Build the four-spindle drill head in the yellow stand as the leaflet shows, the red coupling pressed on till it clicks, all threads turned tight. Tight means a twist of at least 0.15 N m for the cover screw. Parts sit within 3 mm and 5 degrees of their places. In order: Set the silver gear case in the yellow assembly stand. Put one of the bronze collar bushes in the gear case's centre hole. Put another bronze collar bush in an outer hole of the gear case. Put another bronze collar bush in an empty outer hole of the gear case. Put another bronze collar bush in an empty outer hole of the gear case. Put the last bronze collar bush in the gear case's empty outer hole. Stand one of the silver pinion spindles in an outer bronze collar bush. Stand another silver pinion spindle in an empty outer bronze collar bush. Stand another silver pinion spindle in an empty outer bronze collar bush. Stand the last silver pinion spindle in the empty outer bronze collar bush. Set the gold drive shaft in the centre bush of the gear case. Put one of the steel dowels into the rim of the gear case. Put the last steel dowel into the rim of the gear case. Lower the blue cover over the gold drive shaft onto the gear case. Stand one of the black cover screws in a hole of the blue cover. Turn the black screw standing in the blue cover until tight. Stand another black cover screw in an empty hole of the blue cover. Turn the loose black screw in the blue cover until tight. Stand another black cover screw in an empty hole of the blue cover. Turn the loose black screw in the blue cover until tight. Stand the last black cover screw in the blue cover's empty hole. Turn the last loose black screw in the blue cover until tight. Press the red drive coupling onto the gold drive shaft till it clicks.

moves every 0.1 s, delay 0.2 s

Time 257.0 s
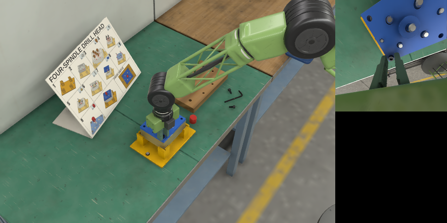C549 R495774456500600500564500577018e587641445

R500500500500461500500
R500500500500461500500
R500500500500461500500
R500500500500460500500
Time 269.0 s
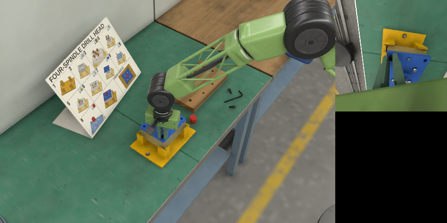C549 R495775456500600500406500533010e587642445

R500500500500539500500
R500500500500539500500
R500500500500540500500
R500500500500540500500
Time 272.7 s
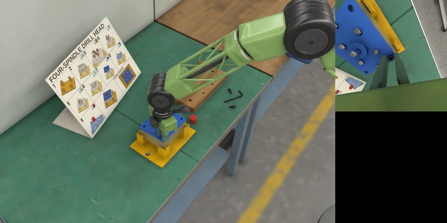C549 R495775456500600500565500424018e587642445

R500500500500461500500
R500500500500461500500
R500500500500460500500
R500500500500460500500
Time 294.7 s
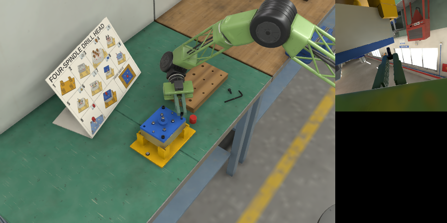C549 R513764473512516402599500512012e582676498

R501502501501500500500
R500504500
R500504500
R500504500
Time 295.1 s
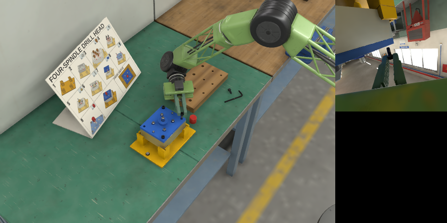C549 R513765474512517402599500512012e582676498

R500504500
R500505500
R500504500
R500505500
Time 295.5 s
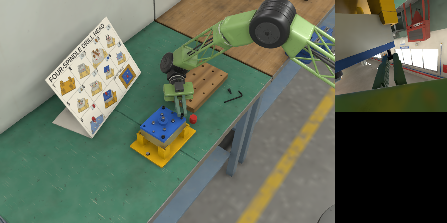C549 R513767474512517402599500512012e582677498

R500504500
R500503500
R500502500
hold
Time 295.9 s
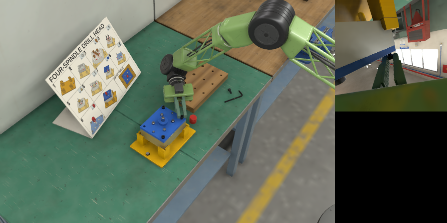C549 R513769474512517402599500512011e581679498

R500501500500500500510
R500501500500500500508
hold
hold
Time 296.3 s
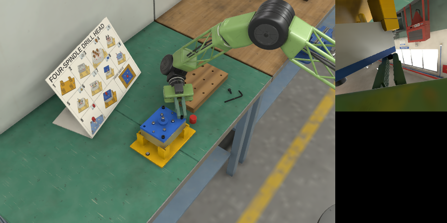C549 R513769474512517402599500512015e581679498

hold
hold
R500495500501499502500
R500488500501499505500
R500480499503497512500
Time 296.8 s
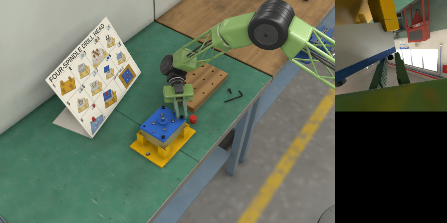C549 R513769474512518402599501512020e581678498

R500476500505495520500
R501482500506493528500
R500494500507491532500
R500502500508489534500
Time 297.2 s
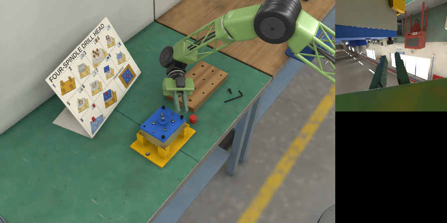C549 R513760473512527405594529520020e585668495

R500503500508487534500
R500503501509485533500
R499504501509484533500
R500503500509483532500
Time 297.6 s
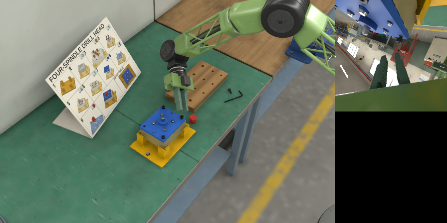C549 R513761474511544411562567541020e588661492

R500504501509481531500
R500503501509479530500
R500502501509478530500
R500503502509477529500
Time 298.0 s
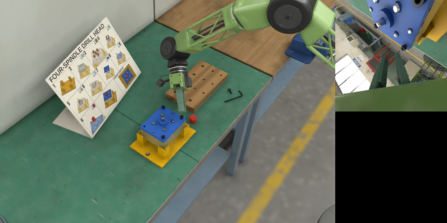C549 R513762474510560421510579561020e590654487

R500503502509476527500
R500503501509475526500
R499503501509474525500
R500502502510473523500
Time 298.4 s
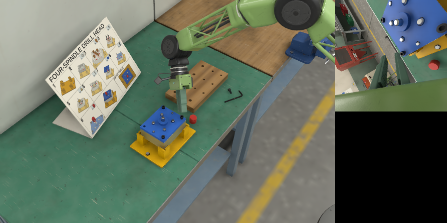C549 R513764475508574433455563564020e593647482

R500503502510472522500
R500502502510470521500
R500501502510469520500
R499502502510469518500
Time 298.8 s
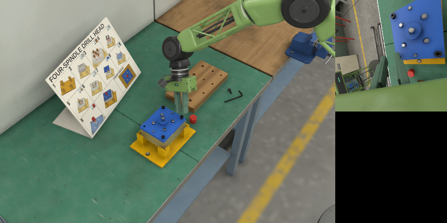C549 R513765476507585448415532541020e595641476

R499502503510469517500
R500501502510468515500
R500501502511467514500
R499502503511466512500
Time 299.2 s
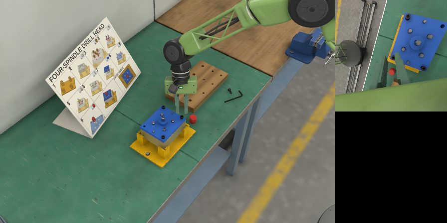C549 R513766477505593464400504497020e597636470

R500501503511466511500
R500501502511466509500
R500500503511465508500
R499501503511466506500
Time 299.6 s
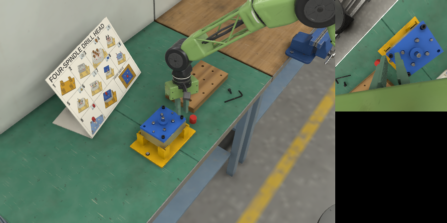C549 R513766478503598481416492447020e598632464

R500501502511469504500
R500504501508476502500
R500509501505484501500
R500512501503491501500
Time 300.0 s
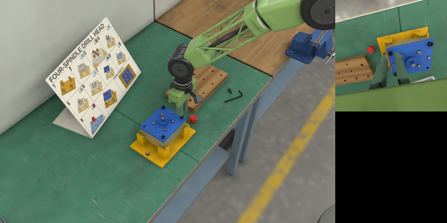C549 R512767479501600497449498414020e599630459

R500510500
R500506501
hold
hold
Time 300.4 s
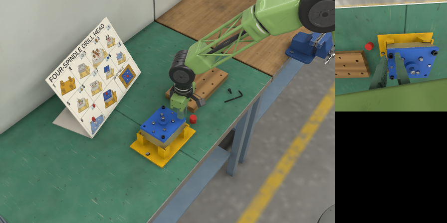C549 R512771479500600499457499410020e597632459

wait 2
R500502500
R500504500
R500506500
R501505500501500500500
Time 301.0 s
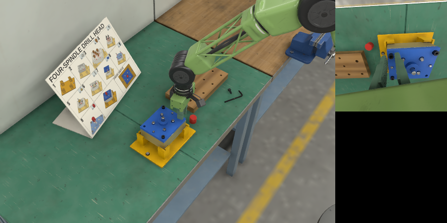C549 R512772479500600499456499410020e597632459

hold
R500501500500500500480
hold
hold
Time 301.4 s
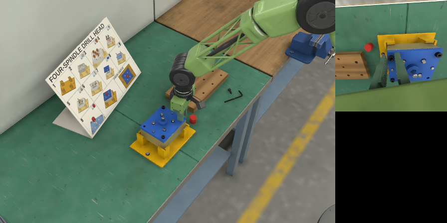C549 R513773479500600500456500410020e596633459

hold
hold
hold
R500499500500502500500
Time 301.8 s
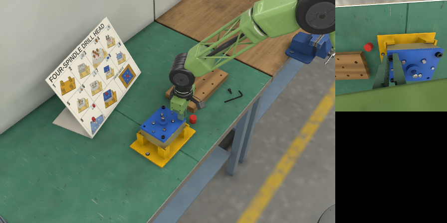C549 R512774479500600500456500410011e596633459

R500499500500517500500
R500499500500532500500
R500499500500539500500
R500499500500540500500
